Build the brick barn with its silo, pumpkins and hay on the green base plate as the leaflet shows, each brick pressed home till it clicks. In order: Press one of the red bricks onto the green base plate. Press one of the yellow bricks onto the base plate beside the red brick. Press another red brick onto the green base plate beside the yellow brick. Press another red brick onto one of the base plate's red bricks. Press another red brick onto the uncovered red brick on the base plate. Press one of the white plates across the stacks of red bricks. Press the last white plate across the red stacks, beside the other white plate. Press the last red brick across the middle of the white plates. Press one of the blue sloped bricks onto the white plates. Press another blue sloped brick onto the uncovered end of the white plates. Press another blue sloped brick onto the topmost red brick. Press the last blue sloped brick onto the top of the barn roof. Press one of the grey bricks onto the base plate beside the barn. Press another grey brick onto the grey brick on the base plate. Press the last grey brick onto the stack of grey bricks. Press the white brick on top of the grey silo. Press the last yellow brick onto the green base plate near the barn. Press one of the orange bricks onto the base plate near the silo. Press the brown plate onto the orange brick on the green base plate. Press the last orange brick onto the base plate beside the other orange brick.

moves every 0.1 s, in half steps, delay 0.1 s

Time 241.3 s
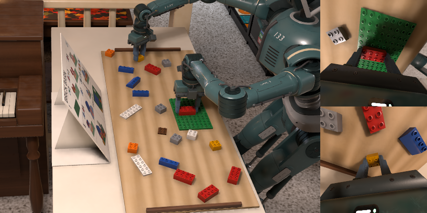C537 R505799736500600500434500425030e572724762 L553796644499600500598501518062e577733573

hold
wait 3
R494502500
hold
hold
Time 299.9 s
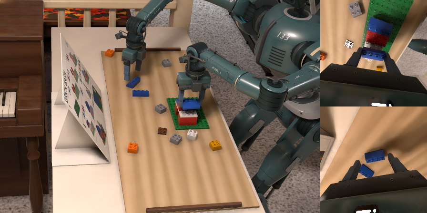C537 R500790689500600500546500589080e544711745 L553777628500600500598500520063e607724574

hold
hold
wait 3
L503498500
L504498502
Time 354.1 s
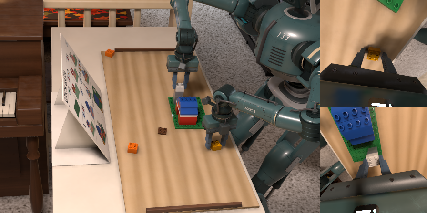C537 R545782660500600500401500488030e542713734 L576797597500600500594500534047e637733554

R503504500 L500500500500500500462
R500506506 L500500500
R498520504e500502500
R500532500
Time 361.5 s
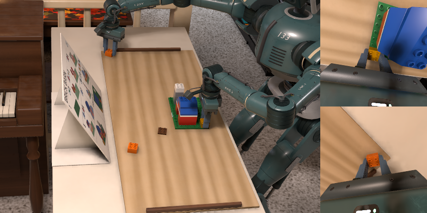C537 R473799742500600500408500539030e545730758 L569796626499600500488500599030e614735567

hold
L500516500
L500504500500500497512
L500500500
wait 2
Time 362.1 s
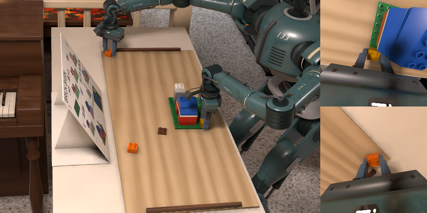C537 R473799742500600500408500539030e545730758 L568796626500600500489500599042e614735567

R503498500 L500496500
R507478496 L500476500
R516460488500498500500 L500448500
R543456464500492500500 L493418498501502501500
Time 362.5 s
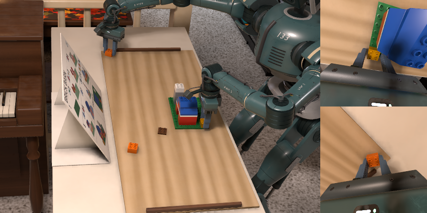C537 R474797742500600500408500539030e545729759 L568794626500600500489500599042e614734567

R570466441500488500500 L486400497
R592476423500486500500 L458398487500506500500e488448511
R603482414499484499500 L425410477500512500506e473450527
R607490410500482497500 L395444469500516500500e463466539
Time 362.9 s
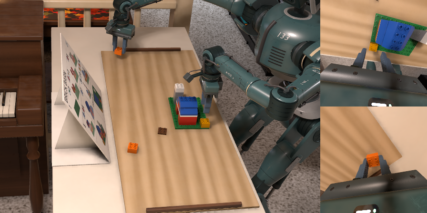C537 R487789731499600500405499532030e550723769 L565775625500600500491500600042e613725568

R609494408500482497500 L381482465500518500500
R609494408499482499500 L380526464500516500500
R610496407499482499500 L390562466499516501500
R610500407499482499500 L418588475499512501500
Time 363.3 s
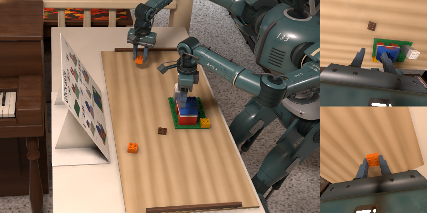C537 R509787712499600500402499519030e552722772 L542769618501600501502499600048e604722577

R610502407500482497500e479486462 L447596484499508501500
R610504407500482497500 L473584492
R609506406499482499500 L489564497
R609510408499482499500 L496540498
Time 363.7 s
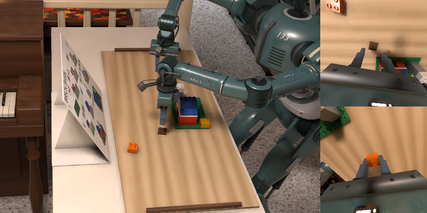C537 R532787693500600500400499506030e549719765 L529786614501600500509500600048e598730586

R609512408499482499500 L499516499
R600516417500484500500e474496404
R585520427500486500500
R563522448499490499500
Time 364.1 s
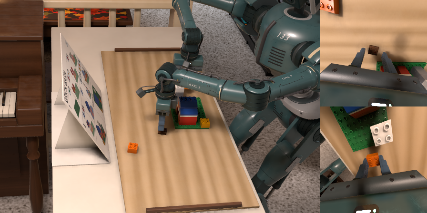C537 R554789674499600500400499494030e543719747 L528791614500600500509500600048e598733586

R541524465499494499500
R519518482
R506508495
hold
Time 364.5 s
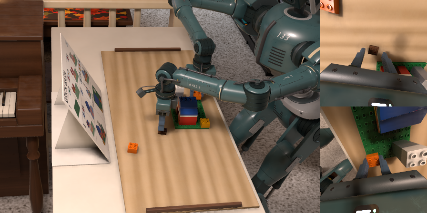C537 R564794666500600500401500489030e541721735 L528791614500600500509500600048e598733586

hold
hold
hold
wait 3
R503508503 L503518500
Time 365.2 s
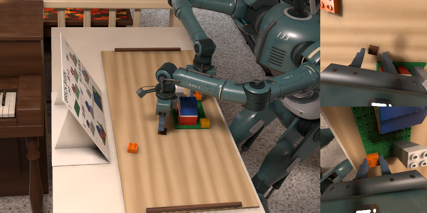C537 R564794666500600500401500489030e541721735 L528791614500600500509500600048e598733586

R506516503 L507534499
R506514500 L507536499
R506506497 L501526499
R503504503 L500518500
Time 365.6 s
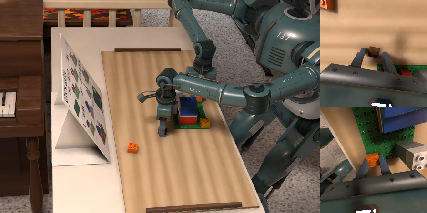C537 R565796666500600500401500489030e541722735 L529797614500600500509500600048e599736585

R501504507 L499512501
R496504504 L499506501
R493504498 L500504500500502500460
R496504496 L500504500500502500460
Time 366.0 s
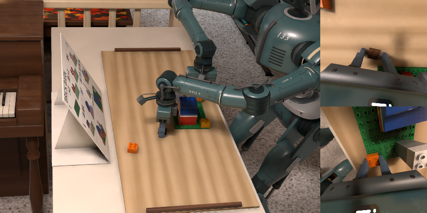C537 R565796667500600500401500489030e541722736 L529799614500600500509500600047e598737586

R504502496 L500504500500500500460
R504502502 L500504500500500500467
R500506506 L500504500
R497518506
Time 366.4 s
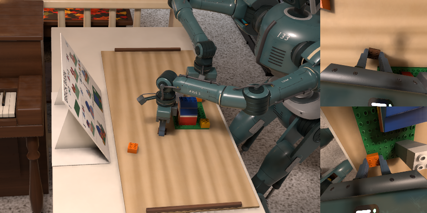C537 R565796666500600500401500489030e541722735 L529799614500600500509500600031e599737586

R499532501
R499530501
hold
R499528501
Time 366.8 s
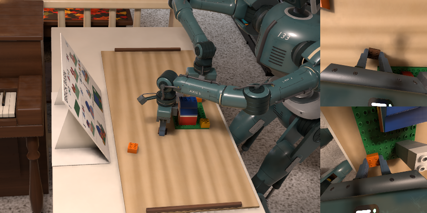C537 R565797667500600499401500489030e541723735 L530799614500600500509500600031e598737586

hold
R499526501
R500514500
R500502500501500499512
R500500500
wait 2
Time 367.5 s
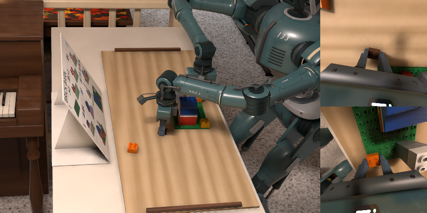C537 R565797667500600500401500489040e541723735 L529799614500600500509500600031e599737585

R499494499 L499500499
R499474501 L499478499e499484499
R493452507 L501450501e500468494
R472432534 L509414513501498501500e503454489
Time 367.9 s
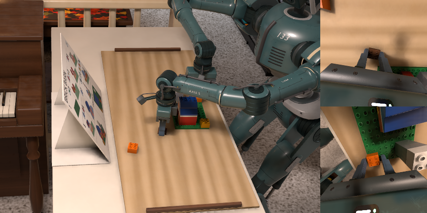C537 R565795667500600500401500489042e541722736 L529798614500600500509500600031e598736585

R448426561 L519394529500496500500
R430428581 L534390555501494499500
R420438590 L552406577500492497500
R414446595 L565432595499488499500e500462506
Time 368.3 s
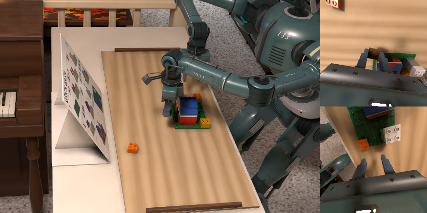C537 R555780677500600500401500489042e544715751 L533777620499600500507500600031e599726584

R414456598e543496591 L572458608500488500500e497470514
R420468590 L577488614501488499500e488486522
R430482578 L579510615501486499500
R451504556 L575538611500486497500
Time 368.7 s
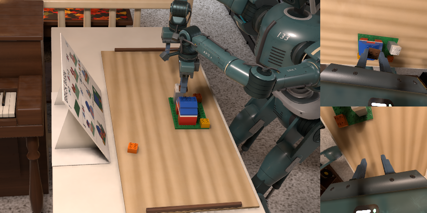C537 R537771697500600499401500489042e553715771 L548767642499600500499500600031e598720586

R469518534 L568558601500488497500
R484516515 L553576579501492499500
L537582555501494501500
L521572532
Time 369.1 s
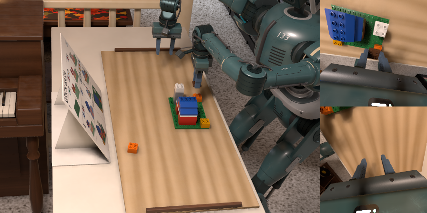C537 R530772705501600500401501489042e555717776 L562778662500600499490501599031e593725594

L511552515e497522508
L503530503
hold
hold
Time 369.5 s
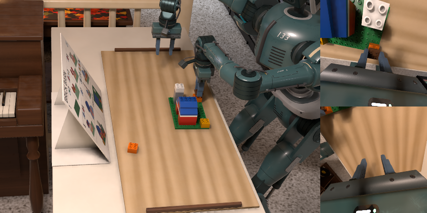C537 R530772705500600500401500489042e555717776 L565790667499600500489500599031e592731597

hold
L496506498
L494512497
L494512500
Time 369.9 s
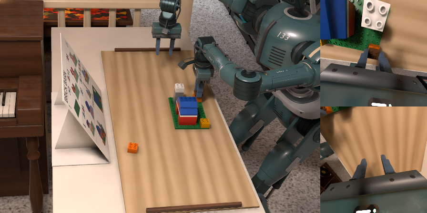C537 R530772705500600500401500489042e555717776 L564791666500600500489500599031e592731597

L494506503
L496502498
L500502494
L504502496
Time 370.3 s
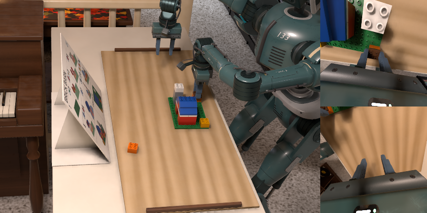C537 R530772705500600500401500489042e555717776 L563792666500600500488500599031e592732597

L507502502
L501504504
L496504504
L497504500
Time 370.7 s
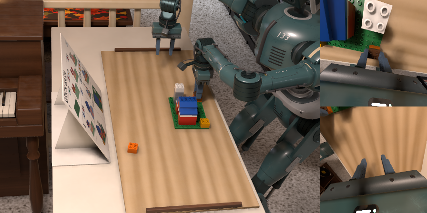C537 R530772705500600500401500489042e555717776 L564792666499600500489500599031e592732597

L500506494
L502518496
L501532499499500499500
L500530500
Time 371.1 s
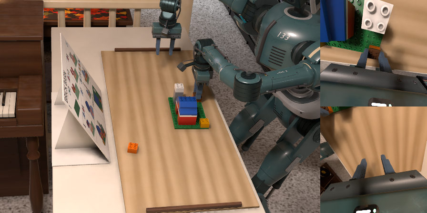C537 R530772705500600500401500489042e555717776 L564793666499600500489500599031e592732596

hold
L501528499
hold
L501526499
L500514500
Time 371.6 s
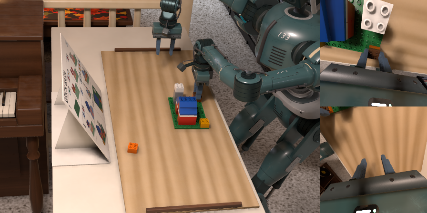C537 R530772705500600500401500489042e555717776 L564793666499600500489500599031e592733597

L500504500500500497511
L500502500
L500500500
hold
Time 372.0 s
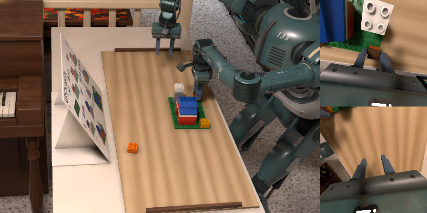C537 R530772705500600500401500489042e555717776 L564793666500600500489500599042e592733597

L500494500
L500478500
L499452499
Re500502500 L498422491e503454492
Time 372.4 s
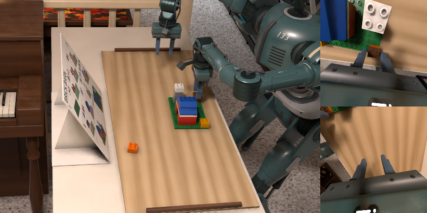C537 R530772705500600500401500489042e555717776 L564790666500600500489500599042e592732597

L494404476500498500500e509444481
L490412442
L484432406500496500506
L480460383500496500500
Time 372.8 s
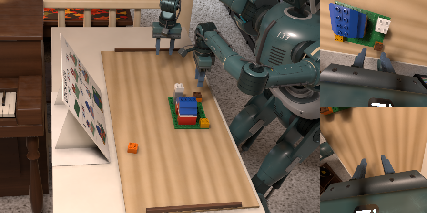C537 R530772705500600500401500489042e555717776 L562772658500600500488500599042e594722592

L477478374500494500500
L479492373
L477500372500494500500e554502437
L477508372499494499500e550506446
